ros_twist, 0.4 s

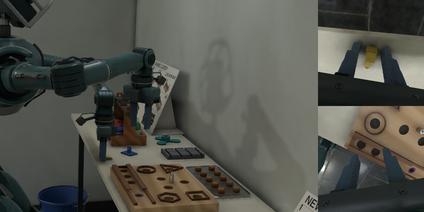R 430 -335 188, 1 0 -100, 66 -75 0, 39. L 357 -114 15, -1 0 -100, 14 99 0, 36. Base. Camera 16 -1821 574, 30 93 -21, 95 -29 5

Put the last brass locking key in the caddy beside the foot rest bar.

right_twist: {linear: {x: 0.000, y: 0.000, z: 0.000}, angular: {x: 0.00, y: 0.00, z: 0.00}}
right_gripper: {position: 0.039}
left_twist: {linear: {x: -0.001, y: 0.001, z: 0.001}, angular: {x: 0.00, y: 0.00, z: 0.00}}
left_gripper: {position: 0.000}
cmd_vel: {linear: {x: 0.000, y: 0.000}, angular: {z: 0.000}}
